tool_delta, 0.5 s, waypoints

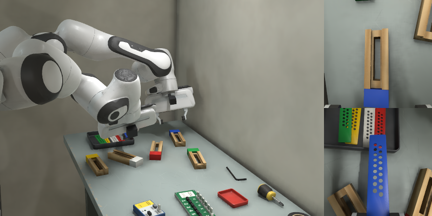R -114 510 1326, -3 87 49, 92 -17 36, 24. L 46 523 1533, 19 91 -37, -98 13 -17, 80. Camera 596, 0 30 95, 100 -1 0

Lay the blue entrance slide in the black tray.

R584444555509512491476 L535531461511481504500
